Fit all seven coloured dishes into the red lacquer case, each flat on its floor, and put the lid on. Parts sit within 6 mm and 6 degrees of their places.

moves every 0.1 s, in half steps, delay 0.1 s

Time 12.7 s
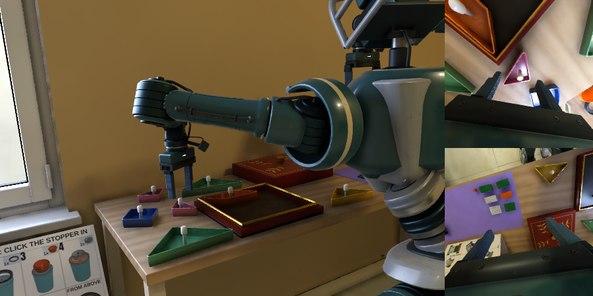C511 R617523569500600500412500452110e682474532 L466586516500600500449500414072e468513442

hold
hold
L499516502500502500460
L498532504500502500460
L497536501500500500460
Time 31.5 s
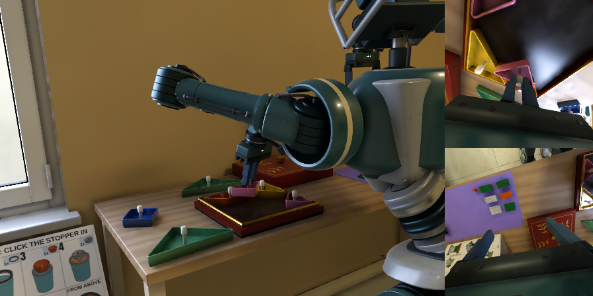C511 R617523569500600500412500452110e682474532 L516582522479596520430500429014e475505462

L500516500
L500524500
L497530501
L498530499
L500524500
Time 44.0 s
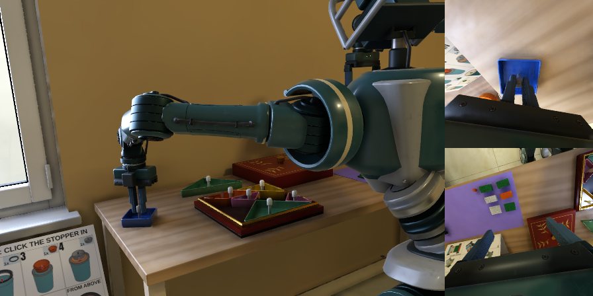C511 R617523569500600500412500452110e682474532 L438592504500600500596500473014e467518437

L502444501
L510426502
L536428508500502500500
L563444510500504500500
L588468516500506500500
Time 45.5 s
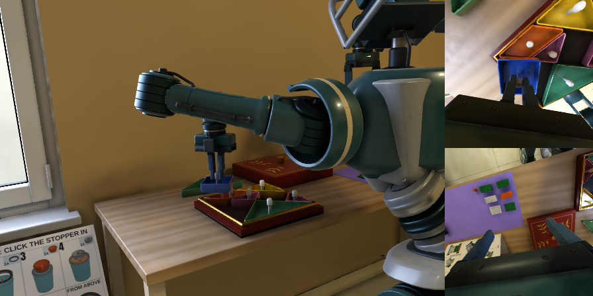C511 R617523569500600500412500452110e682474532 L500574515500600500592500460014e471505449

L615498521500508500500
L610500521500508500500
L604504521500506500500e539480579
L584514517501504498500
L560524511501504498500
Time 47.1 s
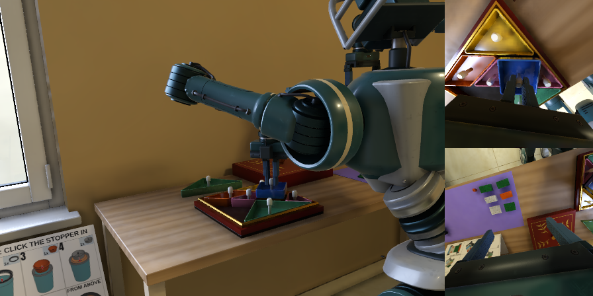C511 R617523569500600500412500452110e682474532 L534584521500600499589500454014e481505474

L500528500
L500528500
L500524500
L500514500
hold
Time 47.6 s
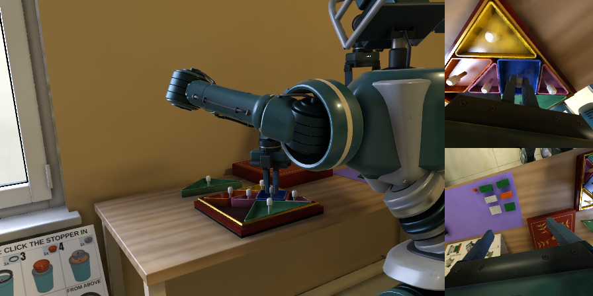C511 R617523569500600500412500452110e682474532 L534591521500600499589500454014e481508475

L500502500
hold
L500502500500500500540
L500502500500500500540
L500500500500500500540
L500498500500500500540
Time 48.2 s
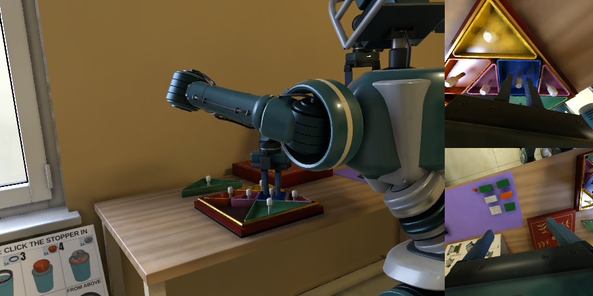C511 R617523569500600500412500452110e682474532 L534591521500600499589500454035e481508475

L500496500500500500537
L500486500
L497472501
L490460509502498501500e499476487
L478456521503494499500e498478484
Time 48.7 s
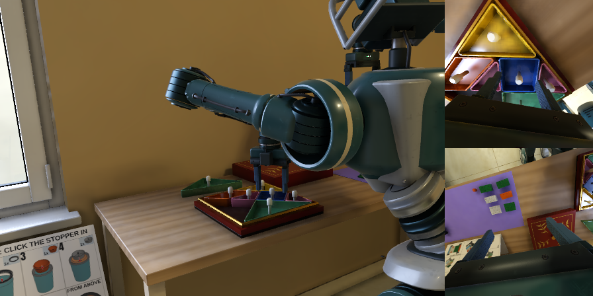C511 R617523569500600500412500452110e682474532 L534586521500600500589500454072e481505474

L458466545506488496500e492490482
L439480566510482496500
L426492576512480496500
L423498579512480496500
L420500580515480495500
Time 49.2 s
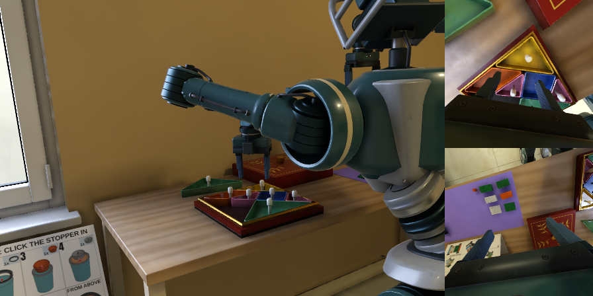C511 R617523569500600500412500452110e682474532 L518581538503600508595500468072e478507471

L419500582514478497500
L419500582514478497500
L421500582514478497500e510514523
L421500582515480500500
L422500581515480500500
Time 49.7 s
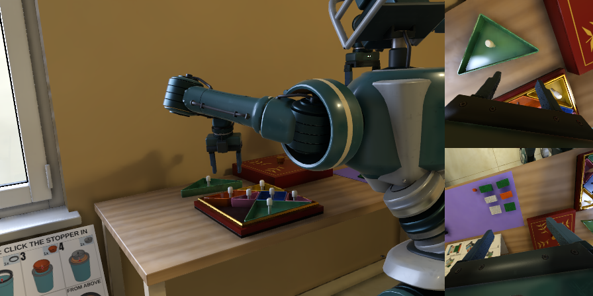C511 R617523569500600500412500452110e682474532 L498581559503598520599500486072e480511475

L427506574513480501500
L438514563511482500500
L460520544508490501500
L479524524506494500500
L494516509
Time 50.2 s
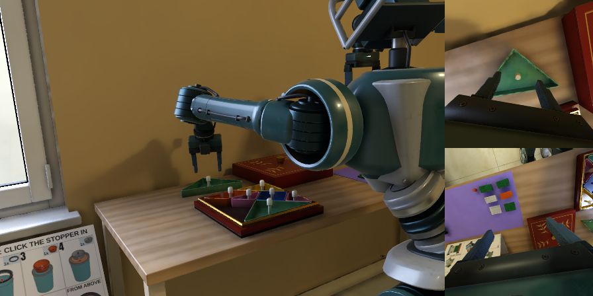C511 R617523569500600500412500452110e682474532 L484584573501596528600500499072e484518483

hold
L502500501
hold
L500504500500500500460
L500518500500502500460
L499532502499502502460
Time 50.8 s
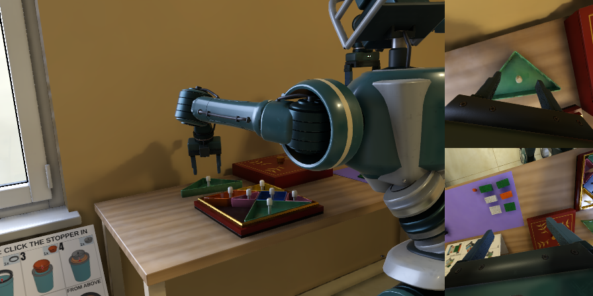C511 R617523569500600500412500452110e682474532 L484586573500596529600500499065e484519483

L499536502499502502460
L500528500500500500460
L500516500500500500460
L500504500502500501466
hold
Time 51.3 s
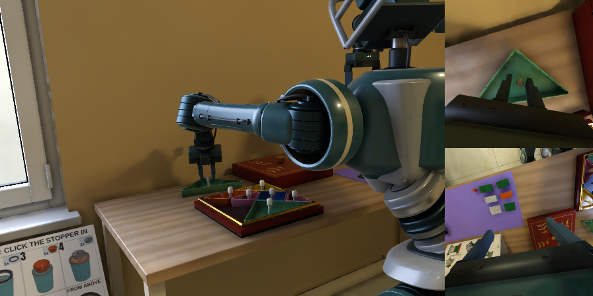C511 R617523569500600500412500452110e682474532 L484592573500596529600501498020e484522484

L498500499500500500500
hold
L500498500
L500486500
L500470500
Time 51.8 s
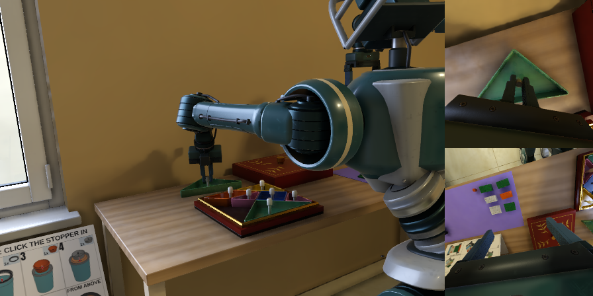C511 R617523569500600500412500452110e682474532 L484592573500596529600501498014e484522483

L501442498
L503426493500504500500
L511424472500518500500
L519440447500532500500
L528464421500546500500
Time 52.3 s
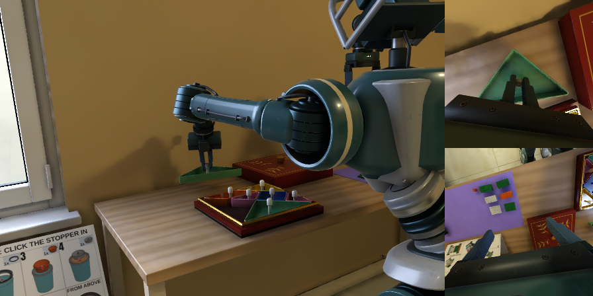C511 R617523570500600500412500452110e682474532 L485577569502596529599501490014e480514476

L535484402500558500500e456486417
L537496392499564497500e459494410
L539498388499566497500
L539500388498566499500
L539500388498566499500
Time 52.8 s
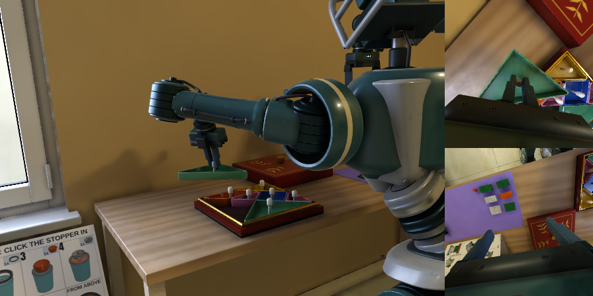C511 R617523569500600500412500452110e682474532 L494574544517596524581501441014e470513454

L539500388498566499500
L539502388498566499500
L536502390498564499500
L533506397499560497500e496510436
L526518420499548497500
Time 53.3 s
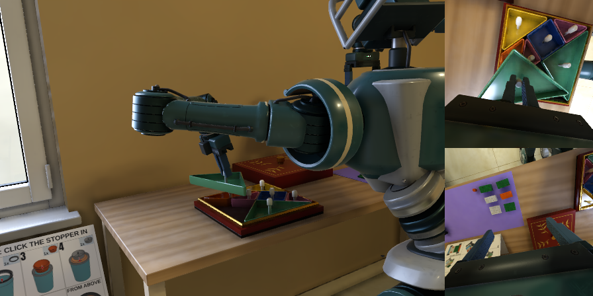C511 R617523569500600500412500452110e682474532 L503574515527596511536501407014e467517435

L518528445498532499500
L509534471498516499500
L504532491500506500500
L501520498
hold
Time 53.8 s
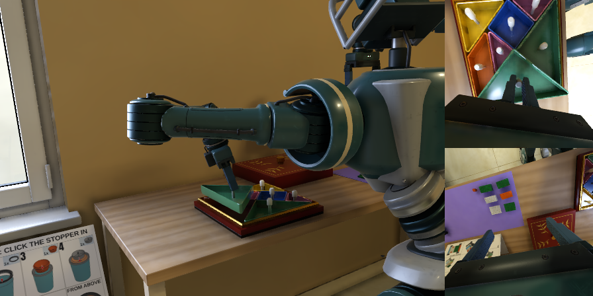C511 R617523569500600500412500452110e682474532 L506581505529596505516500401014e466520431

hold
L500502500
L501508498
L501514498
L500516500
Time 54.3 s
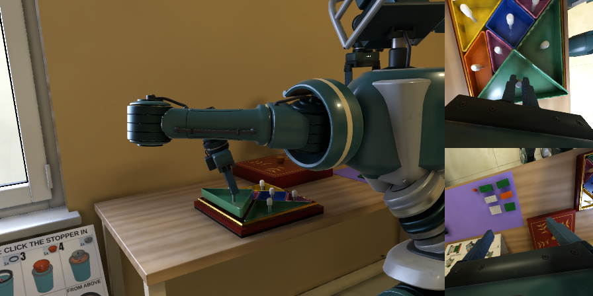C511 R617523569500600500412500452110e682474532 L506583505529596505516500401014e466520431

L500522500
L500528500
L500528500
L500524500
L500514500
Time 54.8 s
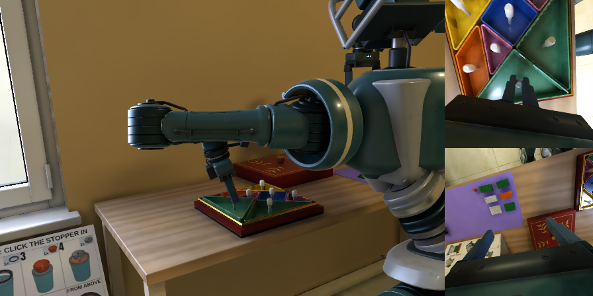C511 R617523569500600500412500452110e682474532 L507590505529596505516500401014e466522432

hold
hold
L500500500500500500540
L500498500500500500540
L500498500500500500540
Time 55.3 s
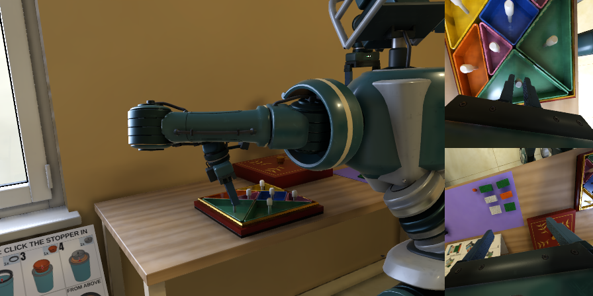C511 R617523569500600500412500452110e682474532 L507590505529596505516500401028e466523432

L500496500500500500540
L500486500500500500540
L501472503500500500540
L504452510500496500534e501476503
L511438522501492498500e503472519
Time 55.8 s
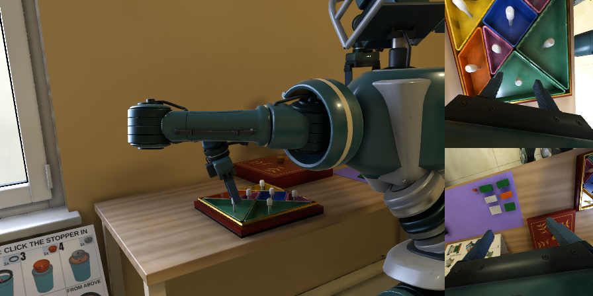C511 R617523569500600500412500452110e682474532 L507584506529596505517500401073e466520432

L524444548502484496500
L536462575500476494500
L545482596500470494500
L550492605503466493500
L550498606505464493500
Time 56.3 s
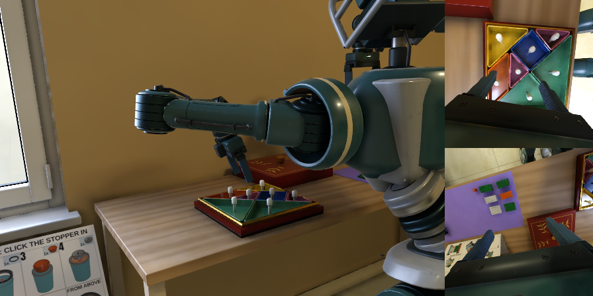C511 R617523569500600500412500452110e682474532 L516576525531594513538500408089e468516449

L548500606505464493500e527488589
L548500606505466493500
L547498608507466494500
L549500608507466494500
L547500608507464494500
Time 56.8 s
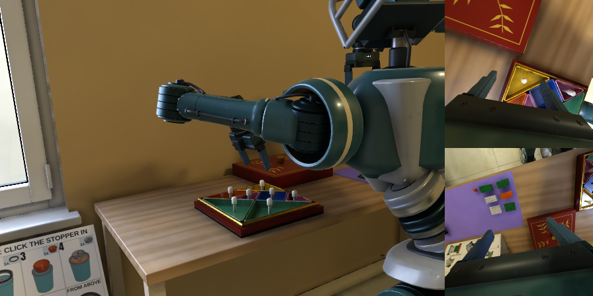C511 R617523569500600500412500452110e682474532 L530575553531591526564500424089e477514472

L547500608507464494500
L545498607509464495500
L545498607508466497500e568494573
L545500607508466497500
L545500607508464497500
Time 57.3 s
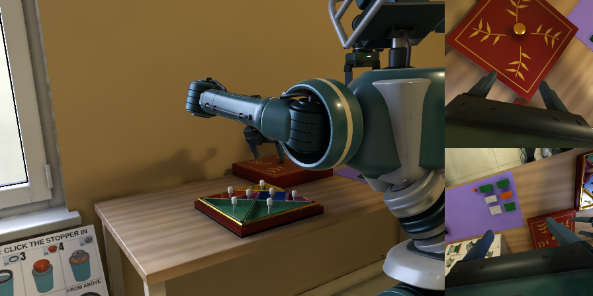C511 R617523569500600500412500452110e682474532 L542575580525588539585500447089e494514492

L544500604508464497500
L540502598510468497500
L534508587509472499500
L523514561506480500500
L512516535504488502500
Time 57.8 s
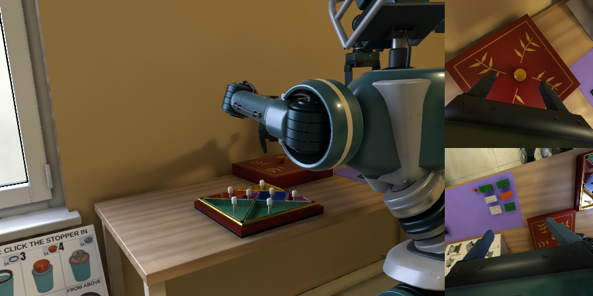C511 R617523569500600500412500452110e682474532 L553576603516585549596499471089e516519506

L500512515
L498506506
hold
hold
L500500500
hold
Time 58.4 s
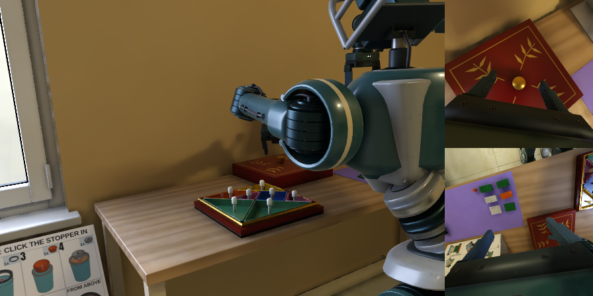C511 R617523569500600500412500452110e682474532 L553578605514585551596500473089e518520507

L500510500501500498460
L501530498503500499460
L501542498502500501460
L501536498500500500460
L500522500500500500460
L500510500500500500460
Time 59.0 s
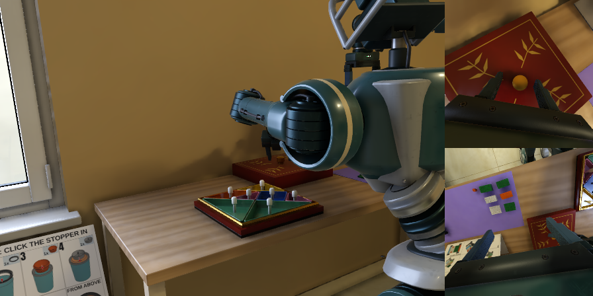C511 R617523569500600500412500452110e682474532 L553585604515585551596500473056e518524507

L500502500500500500460
L500498500500500500460
L500500500500500500466
hold
L497492501
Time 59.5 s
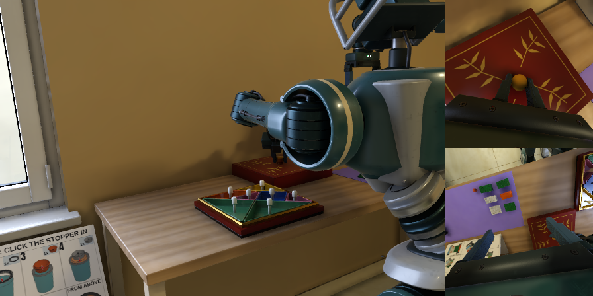C511 R617523569500600500412500452110e682474532 L553586604515585551596500473029e518524507

L497480501
L500454500
L502428496
L495420481
L485430457
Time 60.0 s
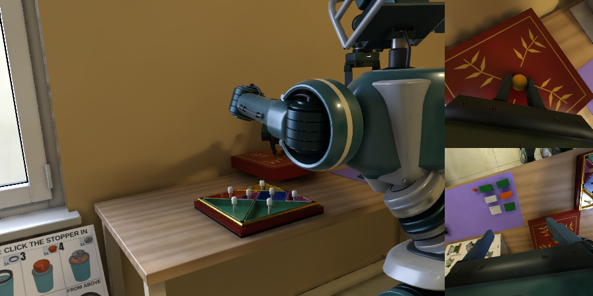C511 R617523570500600500412500452110e682474532 L553574603514585551596500473029e516517506

L477452430
L469474407e418442441
L465490395e416448429
L462498392e422458425
L463500390e429468424
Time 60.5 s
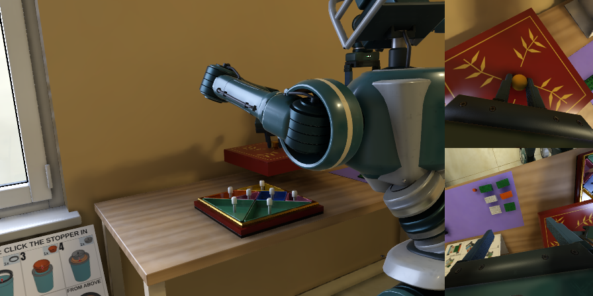C511 R617523569500600500412500452110e682474532 L545568580514584552596500473029e496503490

L463500390500502500500e434474419
L465500391e439480417
L465500391e444486415
L465500391e448492410
L463500390e453498403
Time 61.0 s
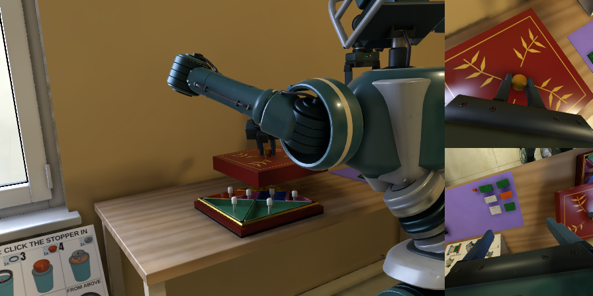C511 R617523569500600500412500452110e682474532 L535567552515584552596500472029e480498468

L463500390e456506396
L463500390e462514392
L464502392e465522384
L465504395e473532381
L470510408498502499500e483538394
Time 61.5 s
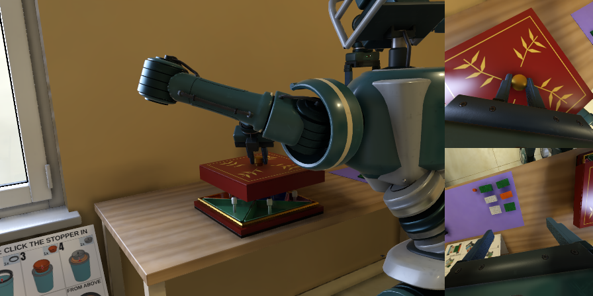C511 R617523569500600500412500452110e682474532 L525568525515584552596500472029e470503439

L478522431e487548419
L487532458e491546453
L492536482e494534483
L498526495
hold
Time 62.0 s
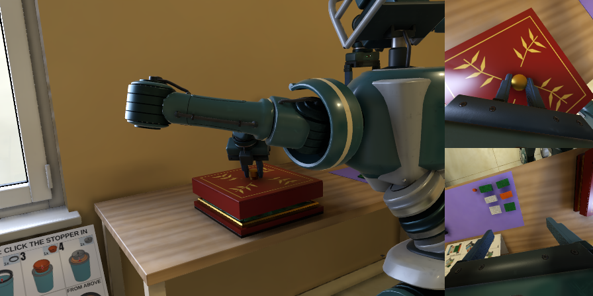C511 R617523569500600500412500452110e682474532 L521575515516585551596500471029e468512428

hold
L500498500
hold
L501500498
L502504496
L503510497
L503514499
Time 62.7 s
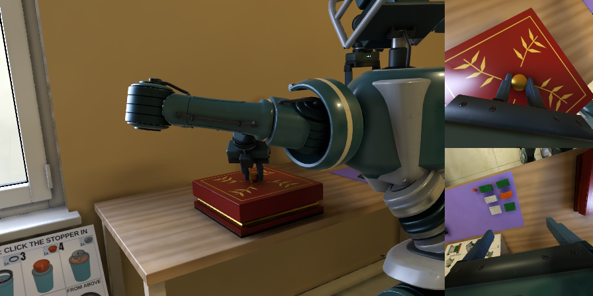C511 R617523569500600500412500452110e682474532 L521576514515585551596500471029e468513429

L500516500
L498520499
L500516500
hold
hold
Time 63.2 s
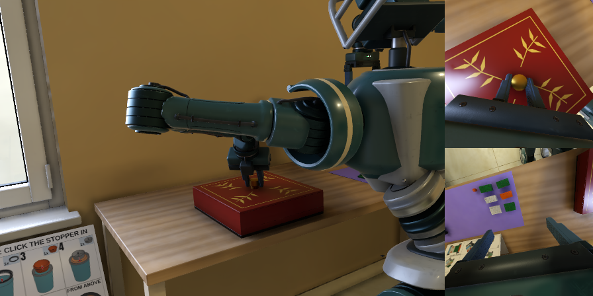C511 R617523569500600500412500452110e682474532 L522580515516585551596500471029e467514430

hold
L500502500500500500540
L500500500500500500540
L500500500500500500540
L500496500500500500540
L500486500500500500538
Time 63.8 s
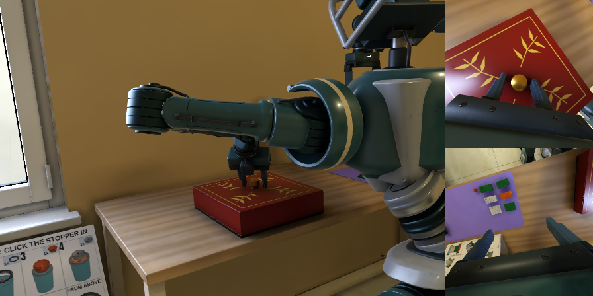C511 R617523569500600500412500452110e682474532 L522580515516585551596500471060e467514430

L498470499
L494452493
L486442486
L468454472
L457468463
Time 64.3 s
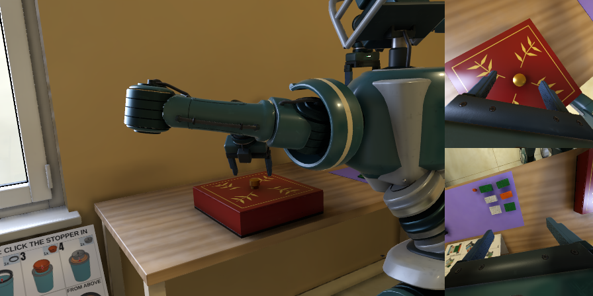C511 R617523569500600500412500452110e682474532 L518569512515585551596500471089e468514421

L465468469
L483456482
L493446495500500500500
L495444496
L479462483
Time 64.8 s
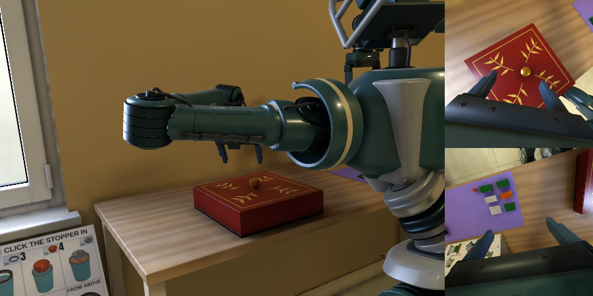C511 R617523569500600500412500452110e682474532 L513557507515584551596500471089e470517412

L462484467
L459500464
L470502473
L484502487
hold
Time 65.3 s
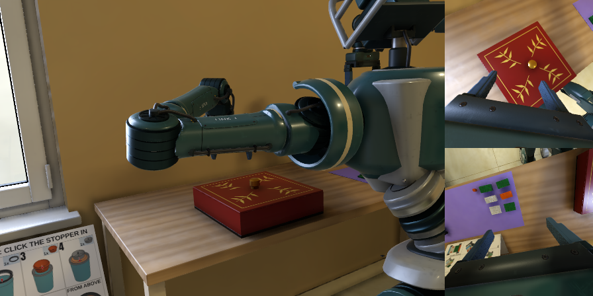C511 R617523569500600500412500452110e682474532 L505556500515584551596500471089e473524402

hold
L500500500
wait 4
L499498497
hold
L500500500
hold
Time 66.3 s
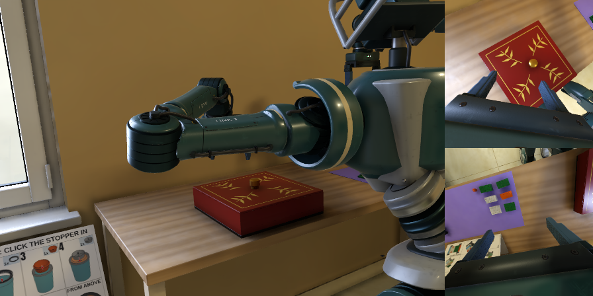C511 R617523569500600500412500452110e682474532 L505555500515584551596500471089e473525401

hold
hold
hold
hold
hold
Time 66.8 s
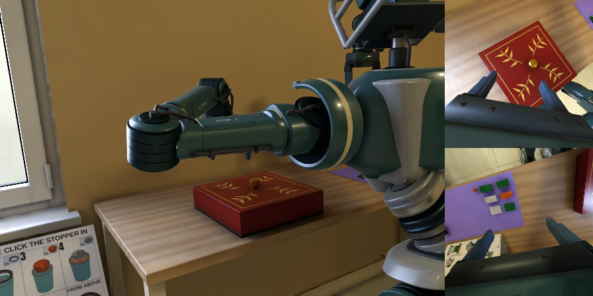C511 R617523569500600500412500452110e682474532 L505555500515584551596500471089e473524401

hold
hold
hold
hold
hold
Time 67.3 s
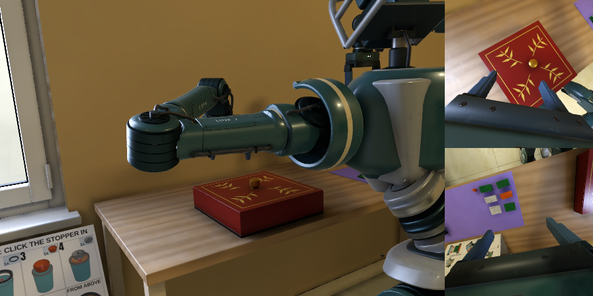C511 R617523569500600500412500452110e682474532 L505555500515584551596500471089e473524401

done
